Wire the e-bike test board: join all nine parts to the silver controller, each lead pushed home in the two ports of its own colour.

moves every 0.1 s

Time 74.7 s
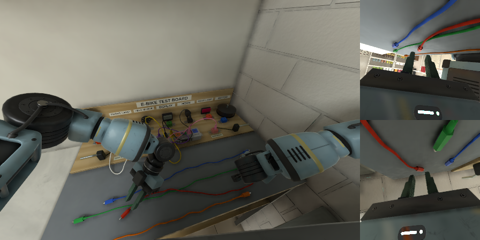C540 R591622321566562542446500584027e616542294 L457622283449561440576500435027e424544301 E496540

R504501503 L497502497
R508502505500501500500e508505493 L493503493500501500500
R510503506e513510490 L492504491
R512504507e513511489 L492505490500501500500
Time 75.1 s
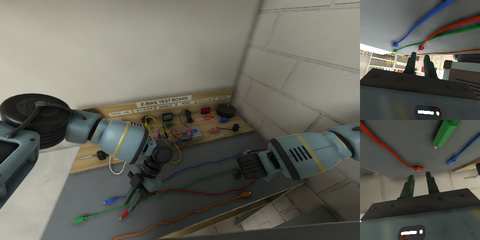C540 R594623324567562541447500585030e619544292 L455623281448561440576500434021e422544301 E496540

R510507506e510511491 L493507491
R507506505e507509493 L494506494
R504508502e504510496 L496508496
R502509501e502510498 L498509498
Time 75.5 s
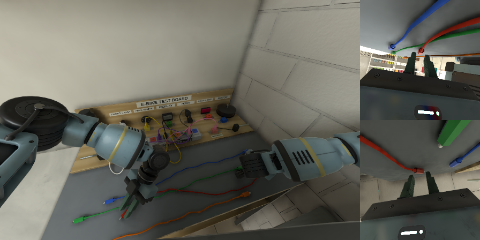C540 R598626325567562541447501585030e623549289 L452627278448561440575500434021e420545301 E496540

R500507501e501509499 L500507500
R500506500e501508499 L501506500
Re501505499
hold
